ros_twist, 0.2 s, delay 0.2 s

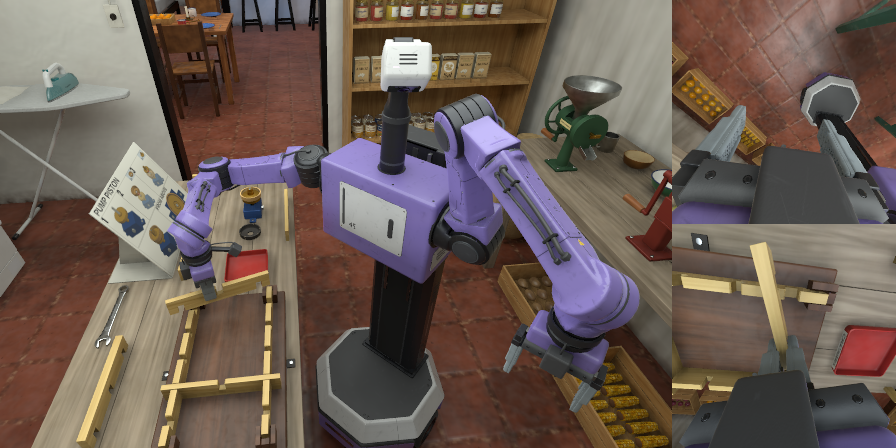R 472 -249 129, -1 -1 -100, -45 -90 1, 11. L 314 476 299, 0 0 -100, 0 -100 0, 94. Base. Camera 794 446 898, -60 -51 -62, -64 77 0

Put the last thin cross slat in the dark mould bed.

right_twist: {linear: {x: 0.033, y: 0.067, z: -0.009}, angular: {x: 0.01, y: 0.01, z: -0.24}}
right_gripper: {position: 0.000}
left_twist: {linear: {x: 0.000, y: 0.000, z: 0.000}, angular: {x: 0.00, y: 0.00, z: 0.00}}
left_gripper: {position: 0.094}
cmd_vel: {linear: {x: 0.000, y: 0.000}, angular: {z: 0.00}}
